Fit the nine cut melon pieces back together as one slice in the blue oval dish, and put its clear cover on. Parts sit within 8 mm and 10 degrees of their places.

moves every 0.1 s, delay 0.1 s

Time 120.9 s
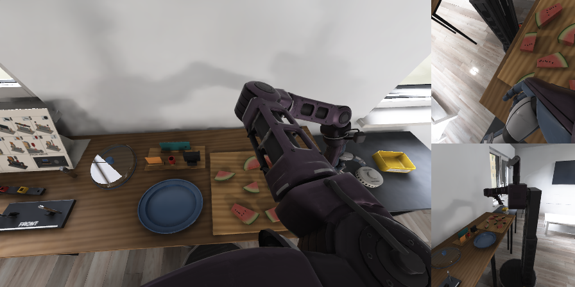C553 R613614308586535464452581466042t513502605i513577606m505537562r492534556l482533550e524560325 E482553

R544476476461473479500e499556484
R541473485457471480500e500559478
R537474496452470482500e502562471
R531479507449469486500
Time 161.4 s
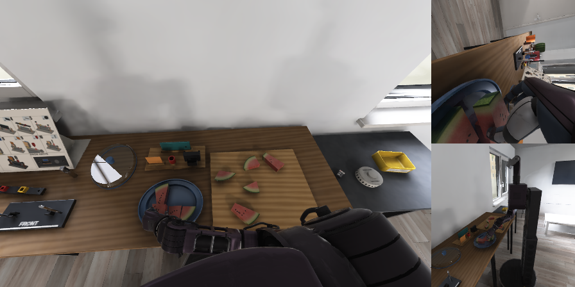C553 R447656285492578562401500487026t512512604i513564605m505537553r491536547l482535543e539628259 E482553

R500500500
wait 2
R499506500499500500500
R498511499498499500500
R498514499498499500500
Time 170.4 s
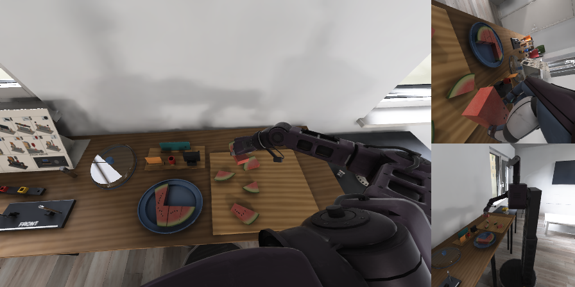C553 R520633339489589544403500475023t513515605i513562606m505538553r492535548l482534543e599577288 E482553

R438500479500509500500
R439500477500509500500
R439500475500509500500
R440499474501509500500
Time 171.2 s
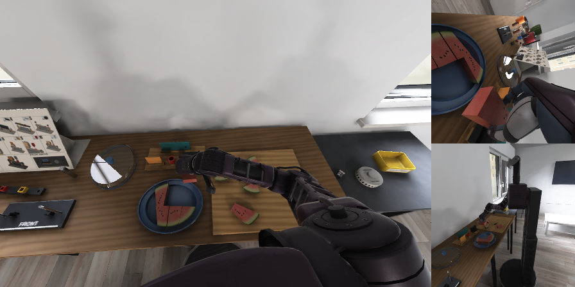C553 R471633318500589545400500499023t513515605i513562606m505538553r492535547l482535543e561610294 E482553

R454528471501508500500
R465542477501508500500
R478547484500507501500
R489543492500505501500
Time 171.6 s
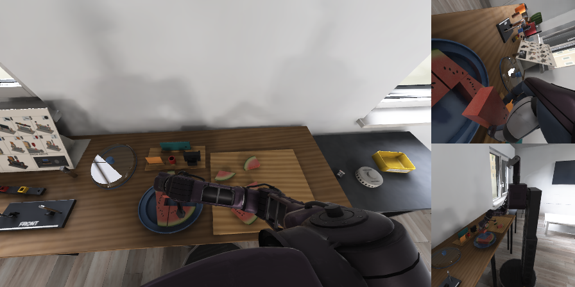C553 R455646308506589545401501511023t513515605i513563606m505538553r492535547l482535543e541620284 E482553

R497530497501503500500
R500515499
hold
hold
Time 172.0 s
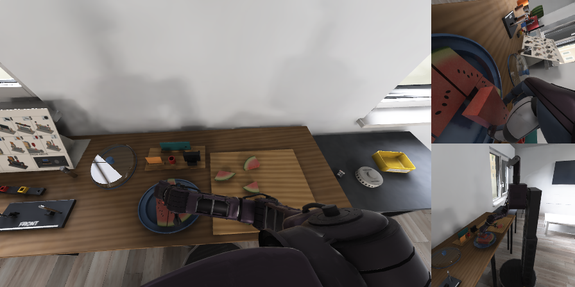C553 R453656307507589545401500515023t513515605i513563606m505538553r492535547l482535543e539623278 E482553

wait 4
R500500500
Rt499511498r500501499
hold
hold
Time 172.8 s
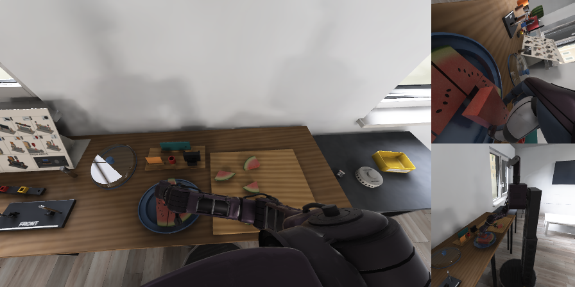C553 R453656307507589545401500515023t512515605i513563606m505538553r492536547l482535543e539623278 E482553

R500505500
R500510500
R501513499501499500500
R501512499501499501500
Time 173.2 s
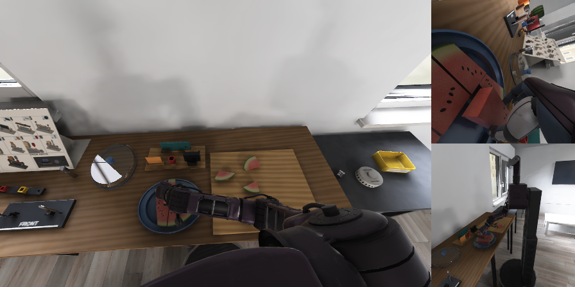C553 R453659307507589545401500515023t512515605i513563606m505538553r492536547l482535543e539623277 E482553

R501509499500499507500
R501506499498500513500
R502504498498500516500
R502503498498500516500
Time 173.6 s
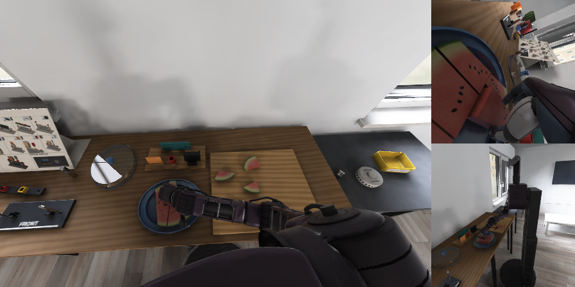C553 R454662307496590544402489514023t512515605i513562606m505538553r492536547l482535543e543624275 E482553

R501503498498500515500
R501504498499500513500t501509499i501491499
R500502499500500508500t500503500i500497500
R499500499500500503500t500499500i500501500
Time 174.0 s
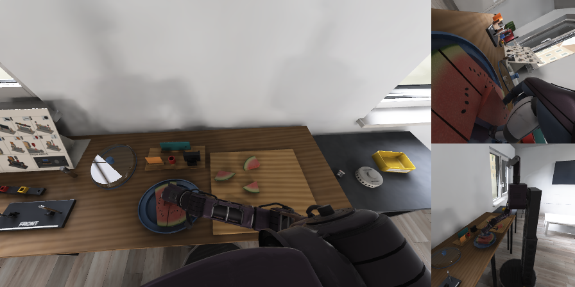C553 R454664306479588543406470515023t512515605i513563606m505538553r492536547l482535543e550624271 E482553

Rt500497500i500503500
Rt500495500i500505500
Rt500492500i500509500m500499504r500499503l501498502
Rt501494500i500507500m500498506l500499502
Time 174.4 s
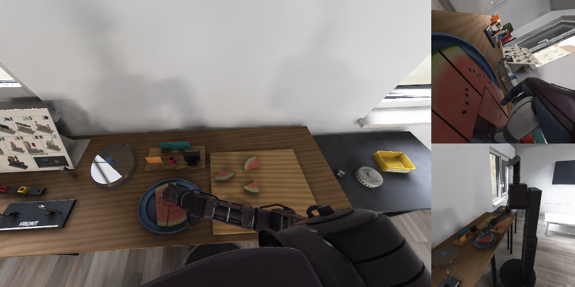C553 R454664306477588542406469515029t512511605i512567606m505538553r492536547l482535543e550624270 E482553

Rt501497500m500499506r500498506l500499504
R500492500499502500500m500500505r500499503
R501478500498504500500m500501504r500498503
R508470498495511500500t500496500i500504500r500499503l500500501e503501496
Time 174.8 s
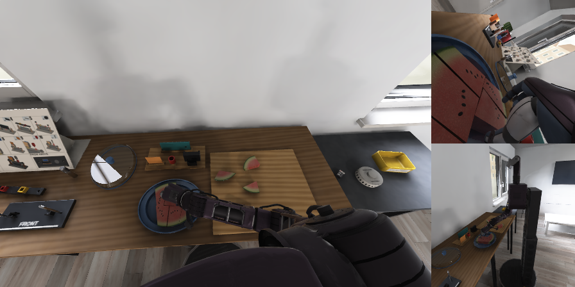C553 R454661306478588542406469517036t512506605i512573606m505536560r492534552l482534547e550624270 E482553

R518471496490519500500r500500503l500500501e504504484
R528477495487525500500l501499503
R535485494487527501500
R538492493488527503500
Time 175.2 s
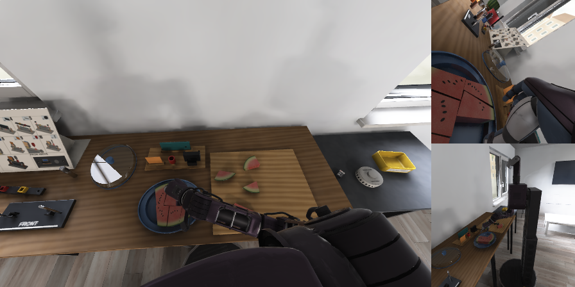C553 R463650304488593533415473545041t512503605i512576606m505537562r492534555l482533549e552625264 E482553

R540497492488527504500
R540499492488527505500
R540500492488527507500
R540501492489527508500
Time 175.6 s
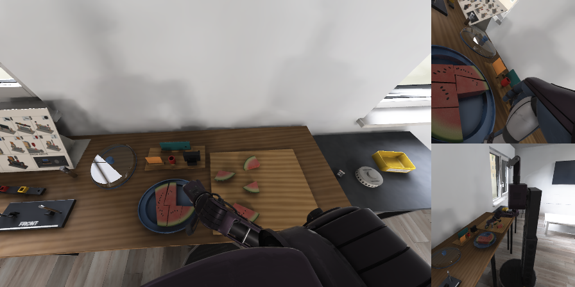C553 R480649301491598520440479577042t512502605i512576606m505537562r492534555l482533550e557626249 E482553

R541501492490528508500
R541501491491528509500
R540501490493527510500
R541501490494527511500e513482460
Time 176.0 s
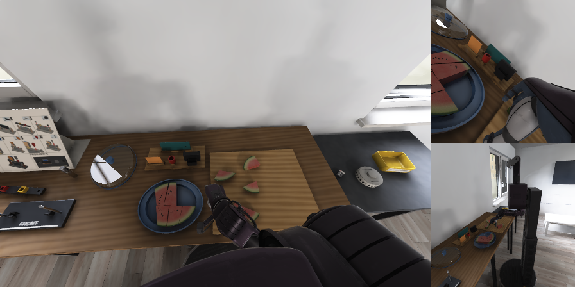C553 R497649297484598511477486596042t512502605i512576606m505537562r492534555l482533550e562622233 E482553

R541501489495527512500e512479460
R540502489496527512500e509476459
R540503489497527513500e503474458
R539504488498527513500e506473463
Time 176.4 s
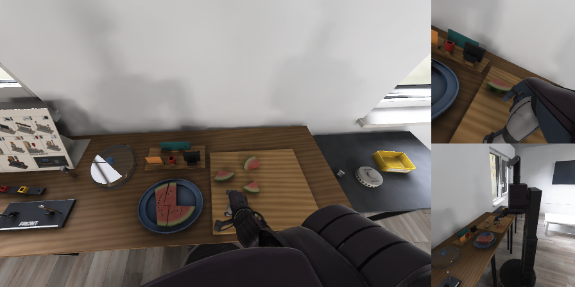C553 R513649293471595512516492598042t512502605i512576606m505537562r492534555l482533550e567614216 E482553

R538507488500527513500e508473469
R532510490501524511500e507478477
R523514493501519509500e502486485
R512512496501512505500e499494492
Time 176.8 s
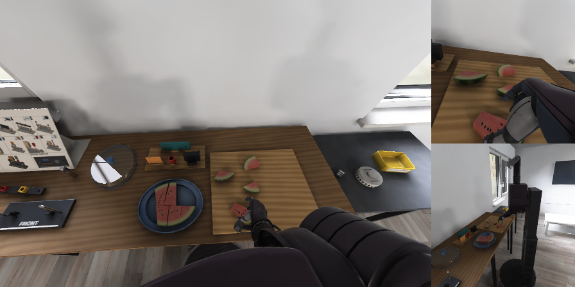C553 R528652289461589524550499586042t512502605i512576606m505537562r492534555l482533550e570603203 E482553

Re498498497
R499502500
R498501501500500500500
hold
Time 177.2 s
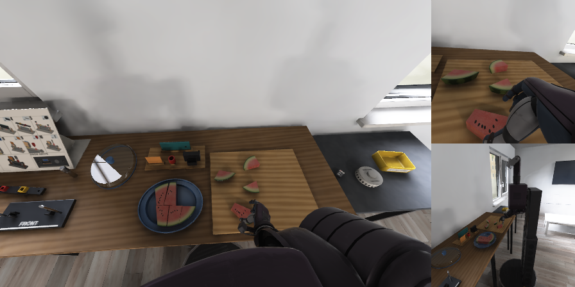C553 R530655288460588528557500582042t512502605i512576606m505537562r492534555l482533550e570602201 E482553

R499502501
R498512501
R498521502499501500500e498506506
R498522502e502506509
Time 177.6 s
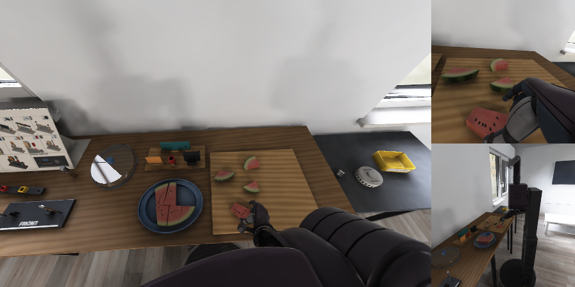C553 R530658288460587528557500582042t512502605i512576606m505537562r492534555l482533550e569602201 E482553

R499518501t500504500i500498500e504504508
R499512500500500500500e502503504
R499506500i500498500
R499503500t500503500i500498500
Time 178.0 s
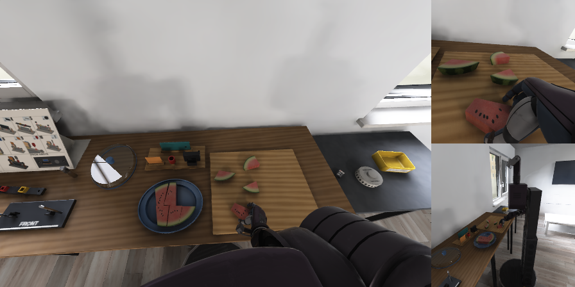C553 R530665288460587528557501582038t512505605i512575606m505537562r492534555l482533550e569604204 E482553

Ri500498500
Rt500503500i500498500
Rt500503500i500498500
Ri500497500
hold
Rt500499500i500502500
R498500501t501505500i501497500m500500499l500500499
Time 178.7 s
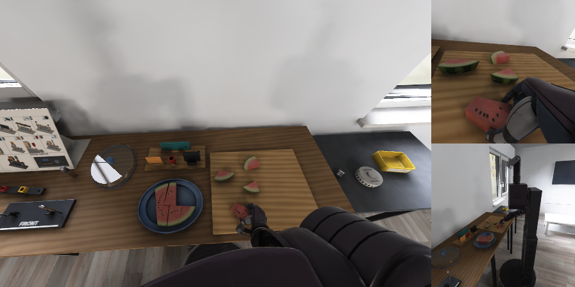C553 R530665289460587527557500582032t512509605i513571606m505537562r492534555l482533550e569605204 E482553

Rt501500500i500498500m500500501l500500499
Rt500503500m500499500
Rt500498500m500500501l500500501
Rl500500501
hold
Rt500505500i500496500
Rt500505500
Ri500495500
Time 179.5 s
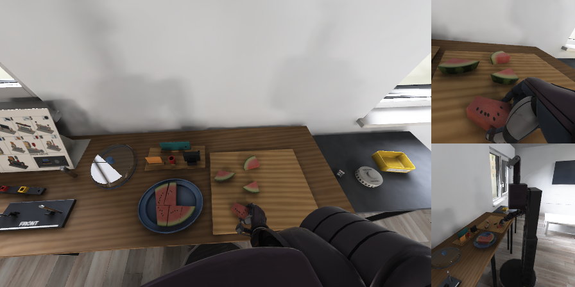C553 R530665289460587527557501582029t513510605i513568606m505537563r492534555l482533550e569605204 E482553

Rt500502499i500497499
R499500501t500506499i501493499m500500498r500500499l500500499
Rt500511498i501489498m500500497r500500497l501500498
R499498501t501511499
R499495501t501512499i501489499m500500497l501500498
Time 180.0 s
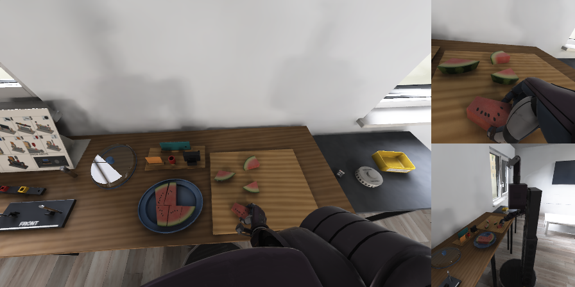C553 R530665289460587527557501582025t512513604i513565605m505537561r492534553l483533549e569605204 E482553

R499487500r500500498l500500498
R498478500m500500497r500500498l500500498
R498473500r500500498l500500498
R499474501
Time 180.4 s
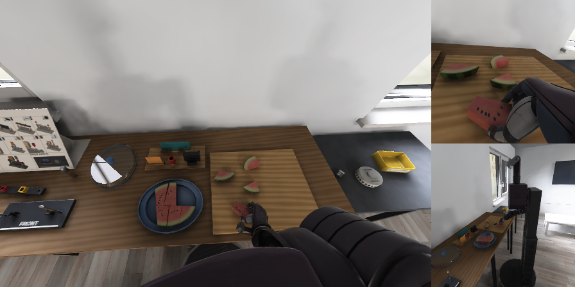C553 R530659289460587527557501582025t512514605i513565606m505537557r492534551l483533547e570603204 E482553

R499481501i501488498m500500498r499500498l500500498
R499491501e505498501
Re503499502
Ri501489498m500500498r500501498l500501499
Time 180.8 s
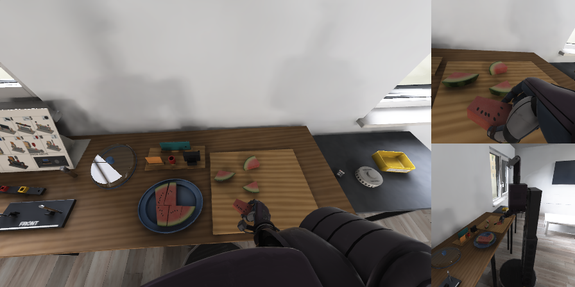C553 R530652289460587527557501582025t512514605i513565606m505537555r491534549l482533545e573602203 E482553

hold
hold
Rm500501499r500501499l500501499 B500501506
B501502516
B501503528
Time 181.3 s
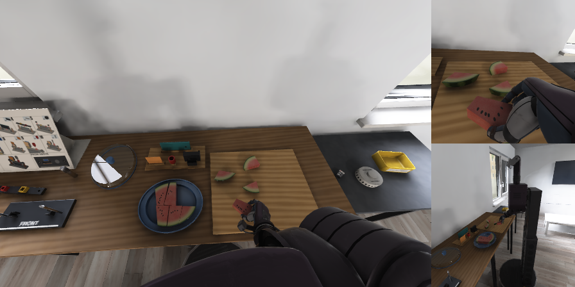C553 R530652289460587527557501582025t512513605i513565605m505537553r492535547l482534544e573602203 E482553

B502504539
B502505550
B502506559
B502507566
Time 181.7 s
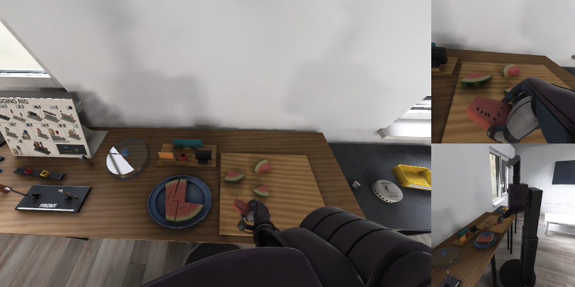C553 R529652289460587527557501582025t512513605i513565605m505538553r492535547l482535543e573602204 E482553

B503508572
B503508577
B503508578
B503508581
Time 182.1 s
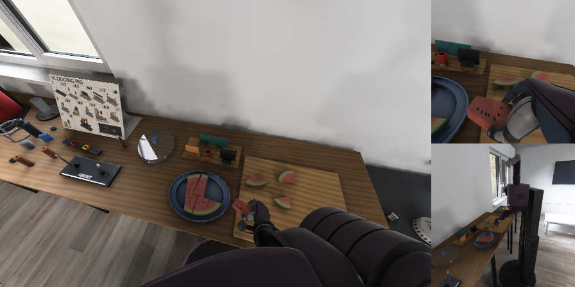C553 R530652289460587527557501582025t512513605i513565605m505538553r492535547l482535543e573602203 E482553

B503508579
B502508576
B502508571
B502507565
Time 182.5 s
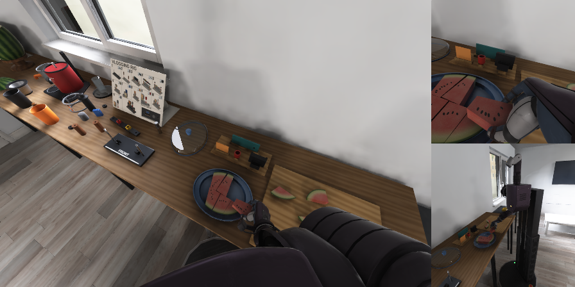C553 R530652289460587527557501582025t512513605i513565605m505538553r492535547l482535543e573602203 E482553

B502506557
B502505549
B502504538
B501503527
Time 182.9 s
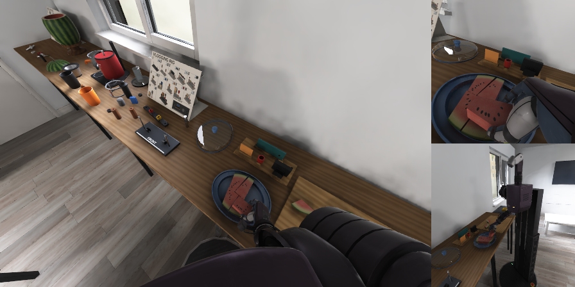C553 R530652289460587527557501582025t512513605i513565605m505538553r492535547l482535543e573602203 E482553

B501501516
hold
hold
hold
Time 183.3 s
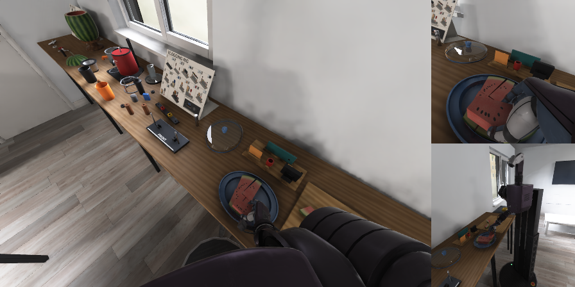C553 R530652289460587527557500582025t512513605i513565605m505538553r492535547l482535543e573602204 E482553

hold
hold
hold
hold
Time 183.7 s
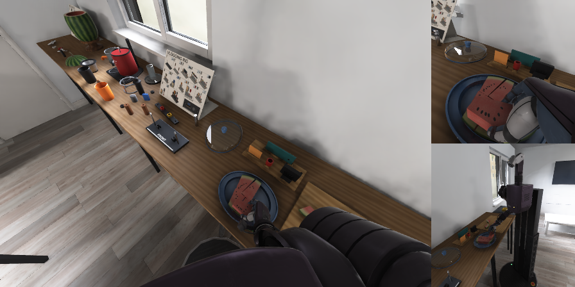C553 R530652289460587527557500582025t512513605i513565605m505538553r492535547l482535543e573602203 E482553

E500504
E498518
E496532
E496535
hold
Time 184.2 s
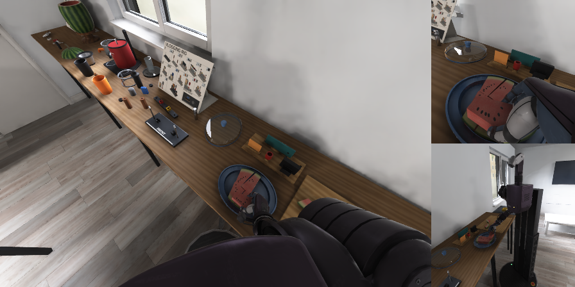C556 R529651290460587527557501582025t512513605i513565605m505538553r492535547l482535543e573601205 E482556

hold
Rt502511498r500501500
hold
hold
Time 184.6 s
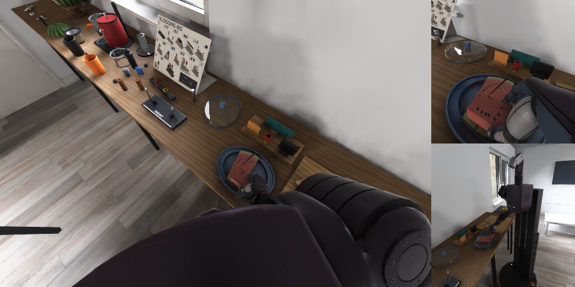C561 R529650291460587527556501583025t513513605i513565605m505538553r492535547l482535543e573599207 E481561

hold
hold
R502495503500493500500
R505491507500485500500
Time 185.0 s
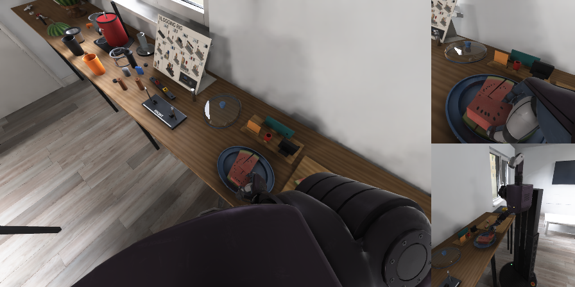C561 R529650291459587526555501583025t513513604i512565605m505538553r492536547l482535543e573599207 E481561

R510490513500477500500
R515493517500472500500
R517495520500469500500
R518497520500468499500e554451573
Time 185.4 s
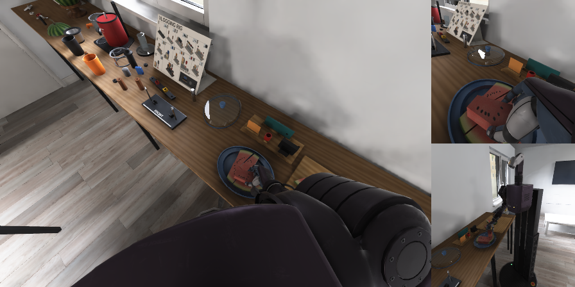C561 R533647296453587512524500597025t514513604i512565605m505538553r492536547l482535543e593591222 E481561

R517498520500468499500e542447576
R517500520500469500500
R517502519500469500500
R516504518500469500500
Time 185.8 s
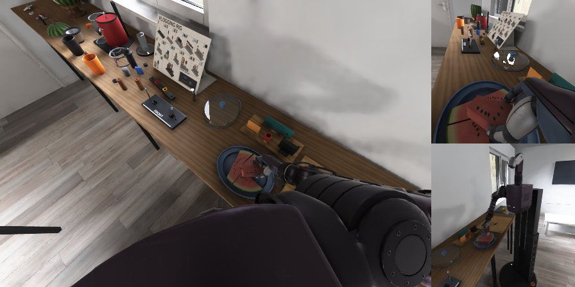C561 R541646303452587490479500598025t514513604i512565605m505538553r492536547l482535543e611572251 E481561

R511505514500474500500
R507507511500480500500t499511498
R506507508500483500500
R506508506501484499500
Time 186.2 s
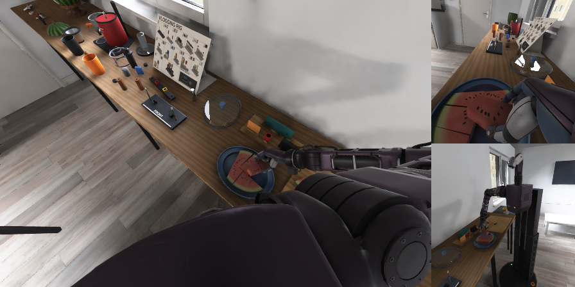C561 R546649308458587474447500585025t513513604i512565605m505538553r492536547l482535543e610561272 E481561

R505510504501484499500
R502512503500486500500
R500508501499491500500
hold
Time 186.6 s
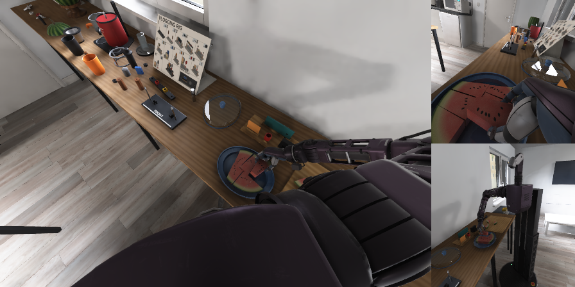C561 R548653310465587466431500572025t512513604i512565605m505538553r492536547l482535543e608563278 E481561

Rt502511499
R498499500
hold
R498503500500500499500
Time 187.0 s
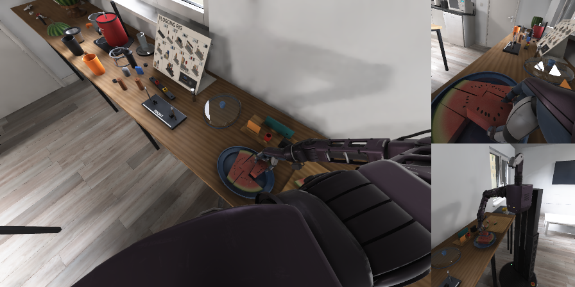C561 R548654309465587466430500571025t513513604i512565605m505538553r492536547l482535543e608565279 E481561

R498509499
R498512499500500498500
R498513498
R498510498503500502500
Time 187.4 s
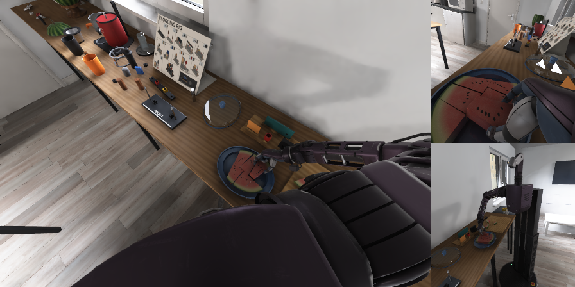C561 R548657309467588466430501571025t513513605i512565605m505538553r492536547l482535543e607567278 E481561

R497507497508500507500e500520481
R499505497511500510500e501522471
R500504496512500510500
R500503497512500509500
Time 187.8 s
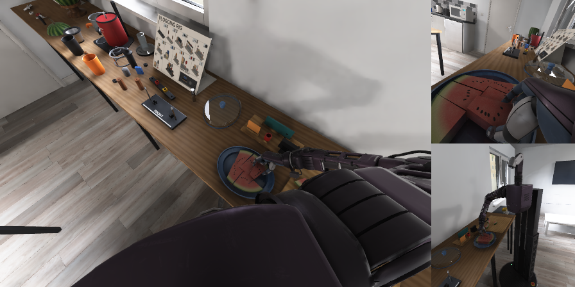C561 R547660308458587475430487570025t513513605i512565605m505538553r492536547l482535543e607574272 E481561

R499503498510500509500i501491499
R499502499507500506500t500505500i500496500
R499500499503500503500t500499500i500501500
Rt500497500i500502500
